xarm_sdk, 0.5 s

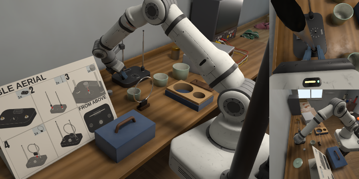R 670 69 54, 9 -56 -82, -99 -15 0, 20. Camera -292 651 652, 71 -48 -52, -56 -83 0
arm.set_servo_cartesian([669.6, 68.6, 53.9, -179.8, -34.7, -81.5])
arm.set_gripper_position(152)

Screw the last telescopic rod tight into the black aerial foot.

arm.set_servo_cartesian([669.9, 68.6, 53.6, -179.8, -34.7, -82.1])
arm.set_gripper_position(244)
